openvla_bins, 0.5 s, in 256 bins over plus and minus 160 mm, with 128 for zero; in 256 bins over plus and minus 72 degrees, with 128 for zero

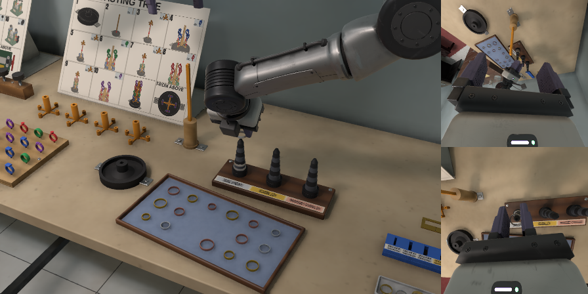R 45 -44 996, 21 35 91, 93 21 -30, 23. L -99 -311 1055, 10 93 35, 92 -22 32, 94. Base. Camera 670, 0 -82 -57

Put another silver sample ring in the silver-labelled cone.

128 139 137 123 127 130 55 128 128 128 128 128 128 255 128 128 128
